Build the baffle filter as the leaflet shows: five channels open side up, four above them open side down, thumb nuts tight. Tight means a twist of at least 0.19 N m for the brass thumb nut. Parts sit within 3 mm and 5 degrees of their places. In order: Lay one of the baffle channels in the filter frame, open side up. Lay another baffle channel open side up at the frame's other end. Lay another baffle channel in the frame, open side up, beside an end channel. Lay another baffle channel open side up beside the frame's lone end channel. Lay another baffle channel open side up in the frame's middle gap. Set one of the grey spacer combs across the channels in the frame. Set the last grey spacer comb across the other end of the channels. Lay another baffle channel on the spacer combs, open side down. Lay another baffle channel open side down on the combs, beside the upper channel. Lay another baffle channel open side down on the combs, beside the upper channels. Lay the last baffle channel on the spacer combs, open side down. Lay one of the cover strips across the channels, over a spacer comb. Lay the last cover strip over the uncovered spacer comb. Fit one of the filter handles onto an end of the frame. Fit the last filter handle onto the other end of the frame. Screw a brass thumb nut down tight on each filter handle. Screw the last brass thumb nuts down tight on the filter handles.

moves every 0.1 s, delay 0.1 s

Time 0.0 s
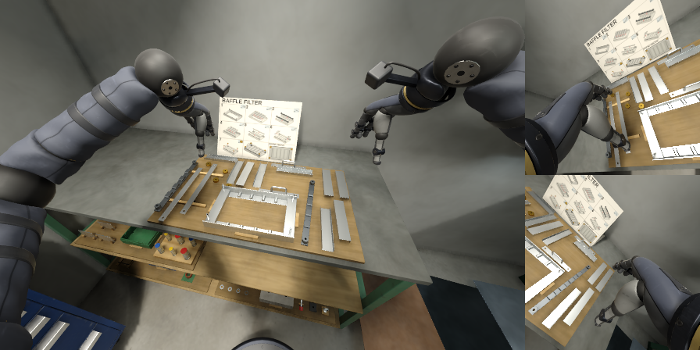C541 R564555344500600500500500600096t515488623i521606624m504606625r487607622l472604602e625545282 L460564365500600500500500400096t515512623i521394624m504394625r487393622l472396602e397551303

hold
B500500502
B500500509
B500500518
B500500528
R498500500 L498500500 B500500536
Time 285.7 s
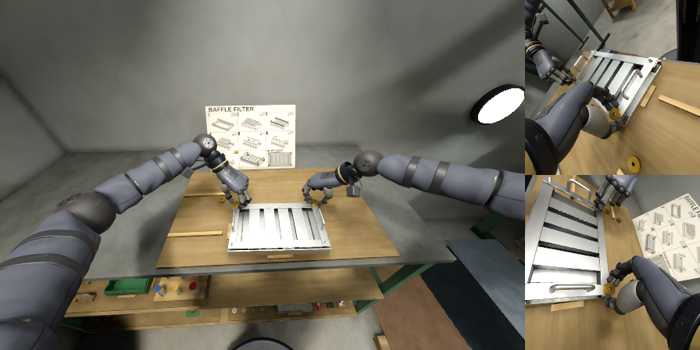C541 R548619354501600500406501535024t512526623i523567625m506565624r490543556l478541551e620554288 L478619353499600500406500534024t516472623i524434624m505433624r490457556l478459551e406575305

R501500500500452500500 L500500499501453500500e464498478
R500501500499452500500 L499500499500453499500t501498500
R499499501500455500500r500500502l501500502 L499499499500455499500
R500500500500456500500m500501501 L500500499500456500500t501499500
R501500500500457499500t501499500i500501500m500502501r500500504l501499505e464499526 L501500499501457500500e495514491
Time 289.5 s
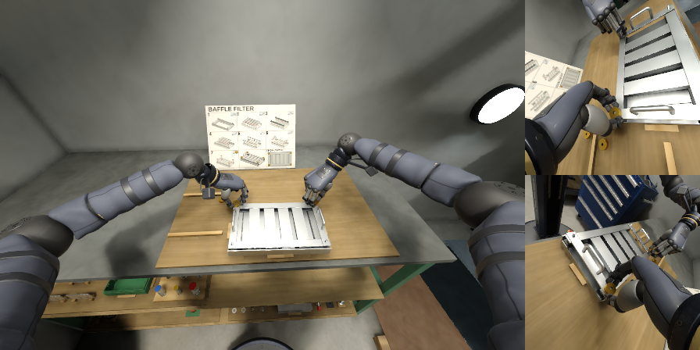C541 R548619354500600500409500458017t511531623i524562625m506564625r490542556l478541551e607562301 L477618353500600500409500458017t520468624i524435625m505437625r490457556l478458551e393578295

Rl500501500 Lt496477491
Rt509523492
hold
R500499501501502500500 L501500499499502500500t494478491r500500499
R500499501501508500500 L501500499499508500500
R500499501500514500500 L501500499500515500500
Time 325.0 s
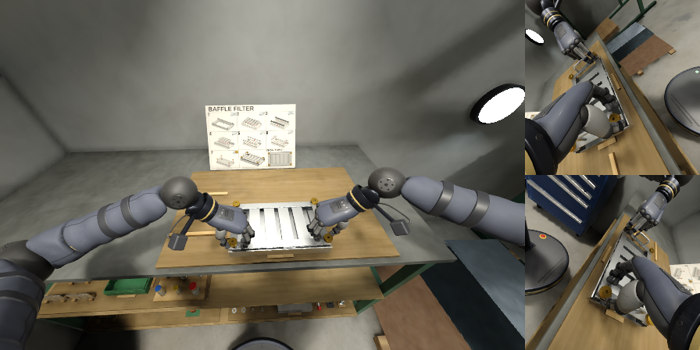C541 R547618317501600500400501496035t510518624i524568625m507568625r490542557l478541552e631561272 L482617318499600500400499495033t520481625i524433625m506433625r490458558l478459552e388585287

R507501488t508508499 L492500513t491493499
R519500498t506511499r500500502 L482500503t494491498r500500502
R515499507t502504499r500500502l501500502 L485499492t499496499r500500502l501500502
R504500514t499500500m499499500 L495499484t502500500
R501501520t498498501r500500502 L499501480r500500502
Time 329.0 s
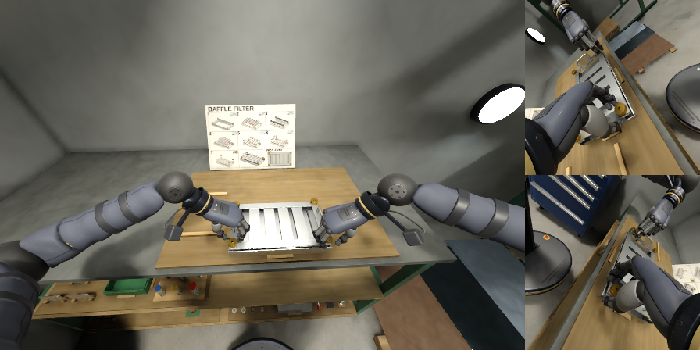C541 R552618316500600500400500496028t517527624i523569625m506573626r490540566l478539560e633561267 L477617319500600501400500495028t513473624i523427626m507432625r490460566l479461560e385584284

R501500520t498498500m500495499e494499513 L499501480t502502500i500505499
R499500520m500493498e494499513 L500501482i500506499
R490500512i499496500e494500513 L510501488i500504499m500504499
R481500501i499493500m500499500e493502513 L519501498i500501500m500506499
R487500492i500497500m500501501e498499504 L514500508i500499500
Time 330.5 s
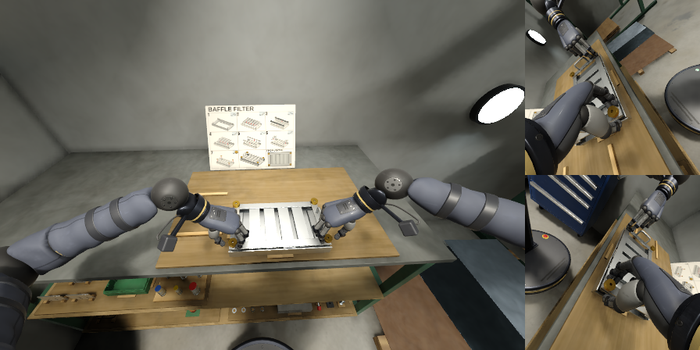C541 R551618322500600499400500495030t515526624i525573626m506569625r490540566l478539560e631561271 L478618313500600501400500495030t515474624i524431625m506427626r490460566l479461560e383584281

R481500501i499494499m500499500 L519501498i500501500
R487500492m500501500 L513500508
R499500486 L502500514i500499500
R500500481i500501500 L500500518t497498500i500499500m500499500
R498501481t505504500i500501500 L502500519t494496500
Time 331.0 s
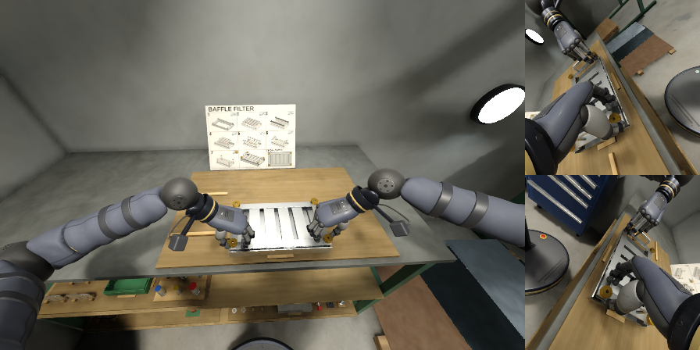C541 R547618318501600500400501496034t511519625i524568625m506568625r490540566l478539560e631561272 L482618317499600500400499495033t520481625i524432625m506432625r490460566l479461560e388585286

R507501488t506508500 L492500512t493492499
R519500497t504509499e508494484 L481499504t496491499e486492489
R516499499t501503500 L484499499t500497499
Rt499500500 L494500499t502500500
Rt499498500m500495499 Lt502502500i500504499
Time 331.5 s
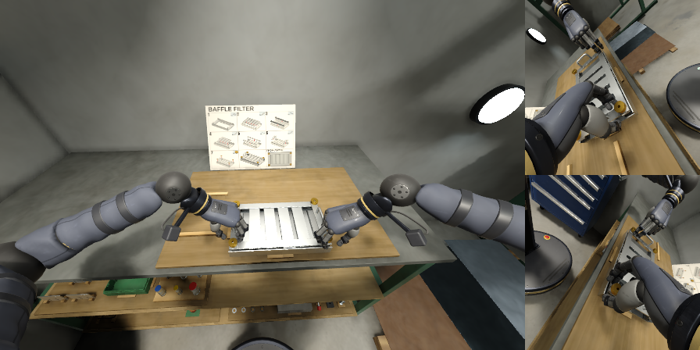C541 R552618315500600500400500495029t516527624i524568625m506572626r490540566l478539560e634560267 L477618320500600501400500495029t514473624i524427626m506431625r490460566l479461560e385583284

Rm500494499 Li500506499
R501501502m500493498 L499500498i500506499
R500500509 L500500491i500506499
R499500516m500492498 L501501484i500507499
R501500521m499491497 L500501480i500509498
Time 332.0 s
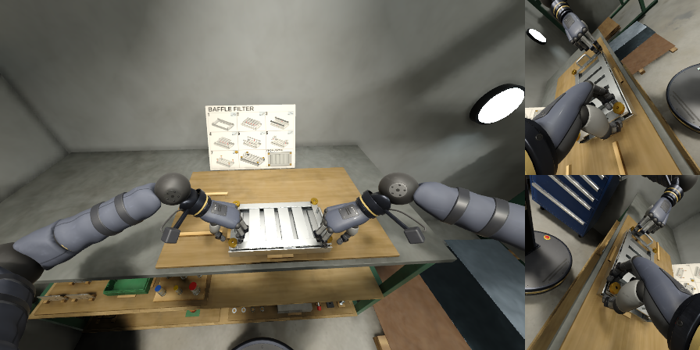C541 R551618318500600500400500495031t515525624i524569625m507573626r490540566l478539560e632560269 L478618317500600501400500495030t515475624i524428626m506431625r490460566l479461560e384584283

R500500520m499490497 L500501481i499509498
R490500511i499495499 L510501489m500504499
R481500501i499493499m500501501 L519500499i500499501m500506499
R487500492i500497500m500504502 L513500508i500496501
R499501486i500500501m500505501 L502500514i500496501m500501500
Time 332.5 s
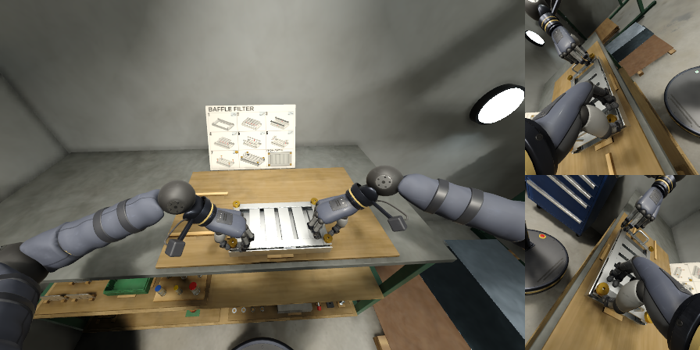C541 R547618322500600500400500496028t514523624i524567625m506565625r490540566l478539560e629561274 L482618313500600500400500496029t517477625i524435625m506432625r490460566l479461560e387585285

R500500481t501502500i500501500m500503501 L500500518t497497500m500499500
R498500481t505504500 L502500518m500499500
R508501488t506508499 L493500512t494492499i500499500
R519501498t504510499 L481500503t497491499
R514500507t501503500 L484500492t499496499
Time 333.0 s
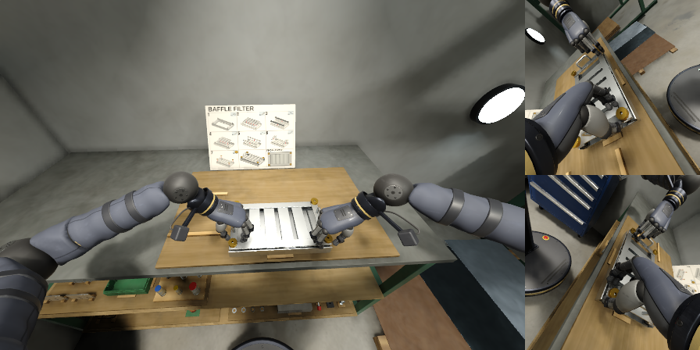C541 R551618315500600500400500496028t516526624i524568625m506570626r490540566l478539560e633561267 L478618320500600500400500496027t514474624i523432625m506432625r490460566l479461560e386584284

R504499514t499499500 L495500484t501500500
R501500520m500495498e495498512 L500501480t502502500i500505499
R500500520m500493498 L501501482i500506499
R490500513m500495498 L510501488i500505499m501504499
R481500502i499493499m500499500 L519501497i500501500m501506498
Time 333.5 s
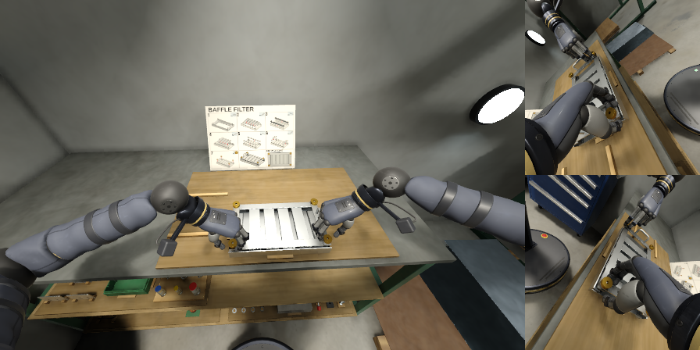C541 R550619323500600500400500496028t515525624i524570626m507567625r490540566l478539560e630561273 L479619312500600500400500495028t515475624i523433625m506430626r490460566l479461560e384585282

R487500492m500501500 L513500508i500499500m500503499
R499501486i500499500 L502500515m500501500
R500500481i500501500 L500500518t497498500m500499501
R498500480t505503500 L502500518t493496500
R507501488t507507500 L492500512t493492499
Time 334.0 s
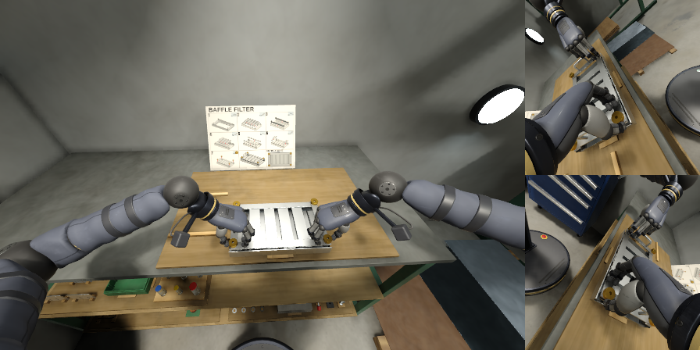C541 R547619316501600500400501496034t513519625i524568625m507568625r490540566l478539560e631561271 L482619319499600500400499495034t517481625i523432625m506432625r490460566l479461560e388586287

R519500498t505509499 L481500503t495491499
R515499507t501503500 L485500492t499497499
R504500514t499500500 L496499484t501501500
R501501520m499495499 L500500481t502502500i500505500
R500501521m499493499e494498514 L501501482i500506499
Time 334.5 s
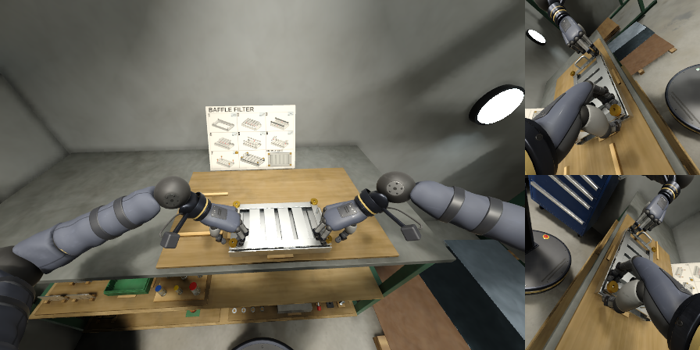C541 R552619320500600499400500495030t516526624i525572626m507571626r490540566l478539560e632562270 L478618315500600501400500495030t514474624i524429625m506428626r490460566l479461560e384585282

R490500513t499499500 L510502488i500504500m500504499e504501505
R481499502i499493499m500499500 L519501498t501500500i500501500m500506498
R487500491i500497500m500501500 L513499509i500499500m500502499
R499501486i500499500 L502500514i500499500
R500500481i500501500m500501500 L500500517
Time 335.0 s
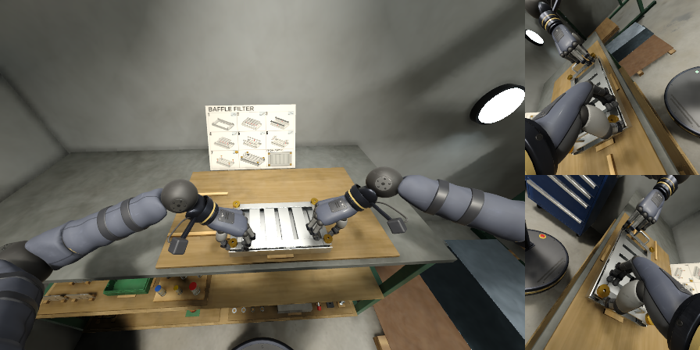C541 R547618320500600500400500496030t510523624i524567625m506568625r490540566l478539560e630560273 L482618315499600500400499496031t520478625i524432625m506432625r490460566l479461560e387585286

R498500481t505503500 L502500518t494495499
R508501488t507507500 L492500513t493492499
R519500498t505509499 L481500503t495490498
R514499507t501504500 L485500492t499497499
R504500514t499500500 L496499484t502501500
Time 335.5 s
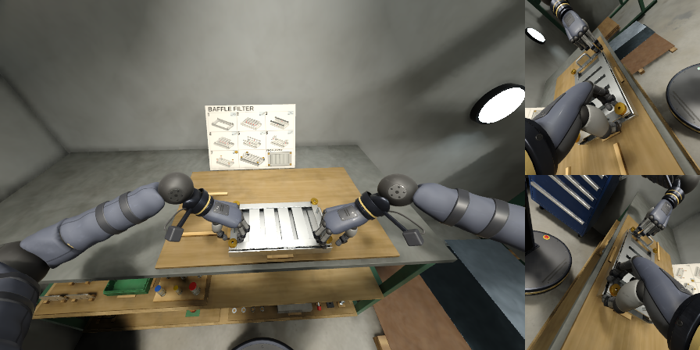C541 R552618316500600500400500495029t517527624i524568625m507573626r490540566l478539560e633560268 L477618319500600501400500495027t513472624i524428626m506432625r490460566l479461560e385584284

R501501520 L499501480
R500500520m499493498 L500501482i500506499
R490500512i499496500 L510501488
R481500502i498493499m500499500 L519501498i500501500m500506499
R487500492m500501501 L513500508i500499500
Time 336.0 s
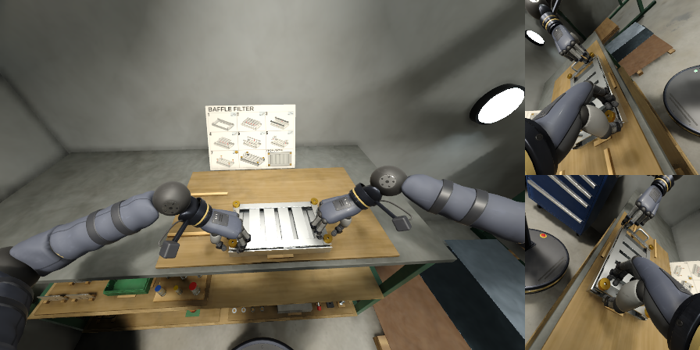C541 R548618323500600500400500496027t515526624i524569625m506567625r490540566l478539560e629561275 L482618312500600500400500496027t515474624i524433625m506432625r490460566l479461560e386585284

R499500486i500499500 L502500515m500501500
R500500481i500501500m500501500 L500500518t497498500m500499500
R498500481t505503500 L502500518t494496500
R507501488t506507499i500501500 L493500512t493492499
R519501498t505509499 L481500503t496491499
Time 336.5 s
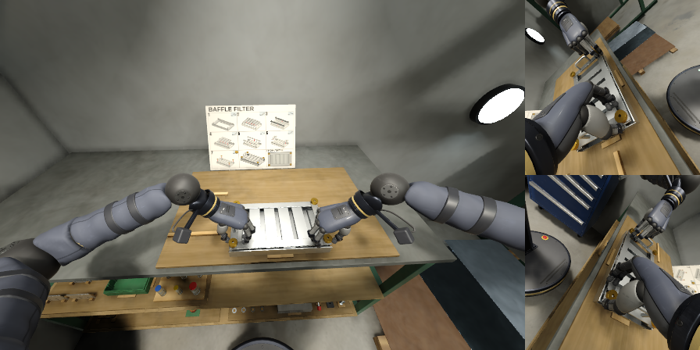C541 R548618315500600500400500496030t515524625i523568625m506568625r490540566l478539560e632561269 L481619320500600500400500496030t514476625i524432625m506432625r490460566l479461560e388585286

R515500507t501503499 L484500492t499497499
R504499514t499500500e497496508 L495499484t501500500
R501500520m500494499e494498513 L500501480t502502500e493497493
R500500521 L501501482i500506499
R490500512i499495499m500495498 L510501489
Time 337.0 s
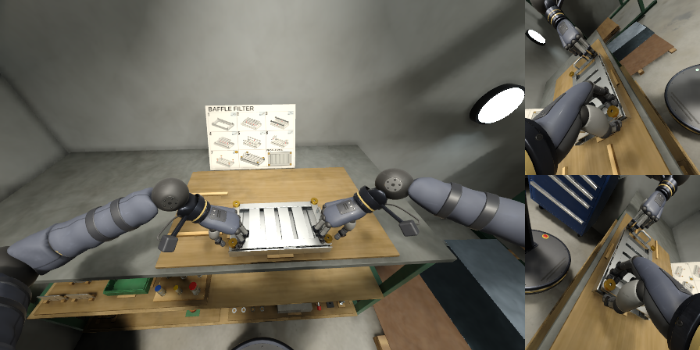C541 R551618322500600499400500495030t515526624i525574626m506568625r490540566l478539560e631560271 L478618313500600501400500495030t515474624i524431625m506427626r490460566l479461560e383584281

R481500501t500499500i499493499m500499500 L519501498i500501500m500506499
R486500492m500501500 L513500508
R499500487i500499500 L502500514i500499500m500501500
R500500482i500501500 L500500518
R498500480t505503500 L502500518t494495499m500499500
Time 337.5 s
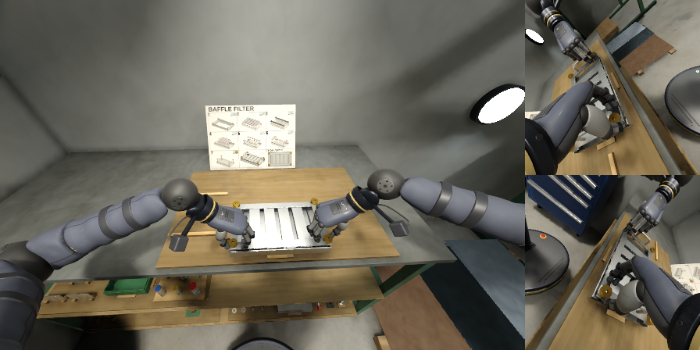C541 R547618318501600500400501496033t510520625i524567625m506568625r490540566l478539560e631561272 L482619317499600500400499495033t519481625i524432625m506433625r490460566l479461560e388585286

R508501487t506507500 L492500512t494492499
R519501498t505510499 L481499503t496491499
R514500507t501504500 L485499492t499497500
R504499514t499500500 L496500484t501500500
R501500520m499495499 L499501480t502502500i500505500
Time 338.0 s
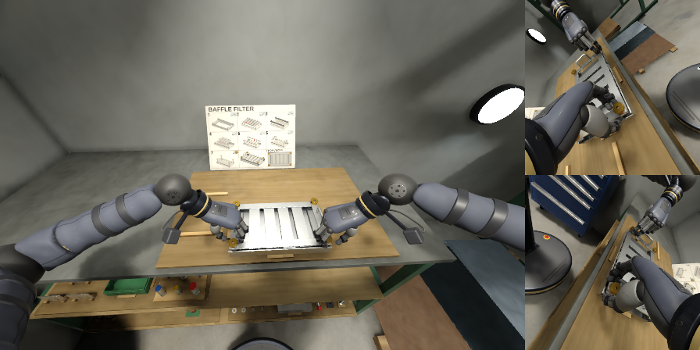C541 R552618318500600500400500495029t516527624i524568625m507573626r490540566l478539560e632561269 L478618317500600501400500496028t513473624i524427626m506431625r490460566l479461560e384584283

R500500520m499493498e494499513 L500501482i500506499
R490500512e493499514 L511501488i499504500m501504499
R481500502i499493499m500499500e493498514 L519501498i500501500m501506499
R487501492i500497500m500501501e498499504 L513500508i500499500
R499500487i500499500 L502500515m500501500
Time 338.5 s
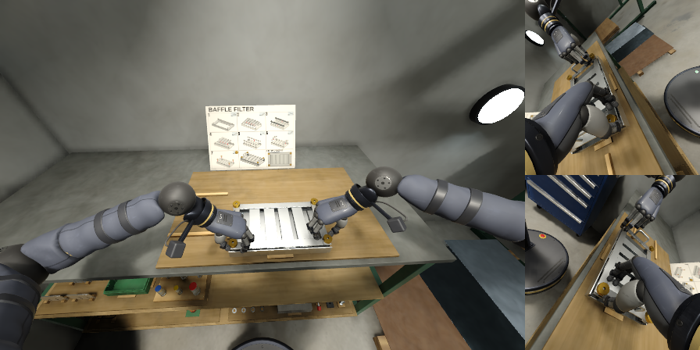C541 R547618322500600500400500496029t514524625i524567625m506567625r490540566l478539560e629560274 L482619313500600500400500496029t517477624i524433625m507432625r490460566l479461560e387586285

R500500481i500501500m500501500 L500500518
R498500480t505503500 L502500518t494496500m500499500
R507500488t506507499 L492500512t493492499
R519500497t505509499 L481500505t495491499
R516500500t501503499 L484500500t499496499
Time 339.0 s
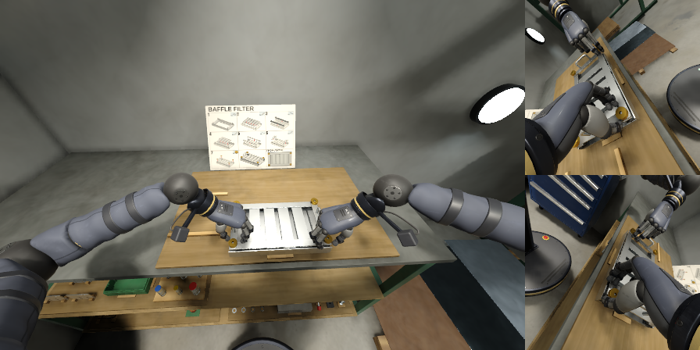C541 R551619315500600500400500496028t516526624i524568625m506569625r490540566l478539560e633560267 L478619320500600500400500496027t513474624i524432625m507432625r490460566l479461560e386585284

R506500499t499500500 L494499498t501500500
Rm500495499 Lt502502500
Rm500494499 Li500506499
R501501501t500499500m500493498 L500500498i500507499
R500501508t500499500m500492498 L500500491i499507499
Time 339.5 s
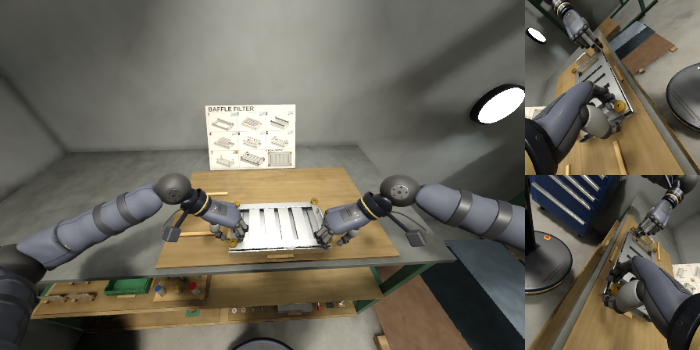C541 R552618315500600500400500495030t515526624i524568625m507573626r490540566l478539560e633560266 L477619320500600501400500495030t515475624i524427626m507432625r490460566l479461560e385584284

R500501516m500491498 L501501484i499508499
R501500520m499490498 L500501480i499509499
R500500519m499489497 L500501481i500510498
R490500512i499495500 L510501487m500504499
R481500502i499493499m500501500 L519501498i500501500
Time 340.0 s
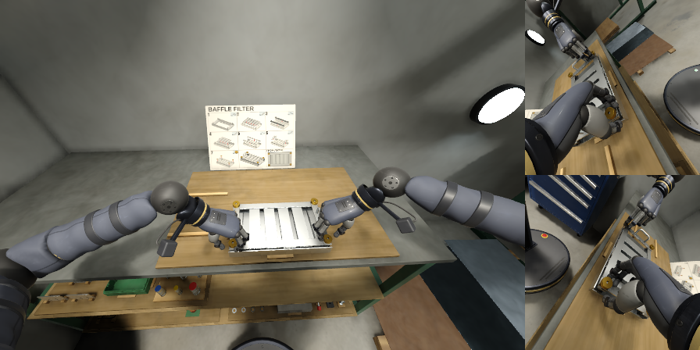C541 R550619323500600500400500496026t515525624i524570625m506563624r490540566l478539560e630561273 L479619312500600501400500495026t515475624i523437624m507430626r490460566l479461560e384585282

R487500492m500505502 L513500509i500496501
R499501486i499500500 L502500515i500495501
R500500481i500501500m500503501 L500499518
R498500481t505503500e505496490 L501499519t493496500e505497508
R507501489t506506500m500501500e507496487 L492499515m500499500
